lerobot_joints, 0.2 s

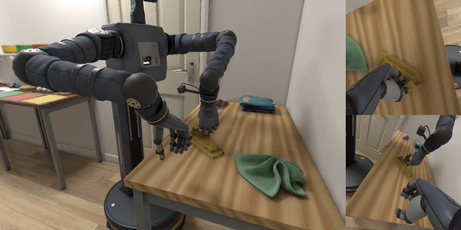R joints 68 60 -77 84 116 -74 -79, 506 -298 898, -1 0 -100, -8 100 0, 34, tips 15 22 124, 21 71 125, 4 72 125, -13 72 122, -28 74 109. L joints 93 2 -118 82 101 -70 29, 429 -11 855, -48 51 -71, -49 52 70, 1, tips 16 -40 124, 22 -56 126, 5 -55 125, -13 -50 122, -28 -51 109. Torso joints 698. Base. Camera 839 -647 1172, -63 71 -32, 75 66 -2
{"right_j1.pos": 68.0, "right_j2.pos": 60.2, "right_j3.pos": -76.8, "right_j4.pos": 83.8, "right_j5.pos": 116.4, "right_j6.pos": -73.7, "right_j7.pos": -79.2, "right_grip.pos": 36, "right_thumb_x.pos": 15.1, "right_thumb_y.pos": 22.3, "right_thumb_z.pos": 124.2, "right_index_x.pos": 20.7, "right_index_y.pos": 71.5, "right_index_z.pos": 125.3, "right_middle_x.pos": 4.3, "right_middle_y.pos": 71.6, "right_middle_z.pos": 125.3, "right_ring_x.pos": -12.8, "right_ring_y.pos": 72.2, "right_ring_z.pos": 121.7, "right_little_x.pos": -27.8, "right_little_y.pos": 74.0, "right_little_z.pos": 109.2, "left_j1.pos": 92.8, "left_j2.pos": 2.2, "left_j3.pos": -117.6, "left_j4.pos": 81.7, "left_j5.pos": 101.3, "left_j6.pos": -70.0, "left_j7.pos": 28.9, "left_grip.pos": 1, "left_thumb_x.pos": 15.9, "left_thumb_y.pos": -40.0, "left_thumb_z.pos": 123.7, "left_index_x.pos": 21.6, "left_index_y.pos": -56.3, "left_index_z.pos": 125.7, "left_middle_x.pos": 4.8, "left_middle_y.pos": -55.5, "left_middle_z.pos": 125.1, "left_ring_x.pos": -12.9, "left_ring_y.pos": -49.5, "left_ring_z.pos": 121.7, "left_little_x.pos": -27.7, "left_little_y.pos": -51.1, "left_little_z.pos": 109.1, "t1.pos": 697.7, "forward.pos": 0.0, "left.pos": 0.0, "turn_left.pos": 0.0}

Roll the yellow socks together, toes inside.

{"right_j1.pos": 68.0, "right_j2.pos": 60.2, "right_j3.pos": -76.8, "right_j4.pos": 83.8, "right_j5.pos": 116.4, "right_j6.pos": -73.6, "right_j7.pos": -79.2, "right_grip.pos": 36, "right_thumb_x.pos": 15.2, "right_thumb_y.pos": 21.9, "right_thumb_z.pos": 124.3, "right_index_x.pos": 20.6, "right_index_y.pos": 71.4, "right_index_z.pos": 125.3, "right_middle_x.pos": 4.3, "right_middle_y.pos": 71.7, "right_middle_z.pos": 125.4, "right_ring_x.pos": -12.8, "right_ring_y.pos": 72.2, "right_ring_z.pos": 121.7, "right_little_x.pos": -27.7, "right_little_y.pos": 74.2, "right_little_z.pos": 109.2, "left_j1.pos": 91.8, "left_j2.pos": 0.7, "left_j3.pos": -117.3, "left_j4.pos": 77.9, "left_j5.pos": 102.6, "left_j6.pos": -71.5, "left_j7.pos": 28.5, "left_grip.pos": 0, "left_thumb_x.pos": 19.1, "left_thumb_y.pos": -71.2, "left_thumb_z.pos": 107.7, "left_index_x.pos": 19.7, "left_index_y.pos": -37.5, "left_index_z.pos": 117.9, "left_middle_x.pos": 5.0, "left_middle_y.pos": -45.8, "left_middle_z.pos": 120.3, "left_ring_x.pos": -12.9, "left_ring_y.pos": -49.4, "left_ring_z.pos": 121.7, "left_little_x.pos": -27.6, "left_little_y.pos": -51.6, "left_little_z.pos": 109.1, "t1.pos": 697.7, "forward.pos": 0.0, "left.pos": 0.0, "turn_left.pos": 0.0}
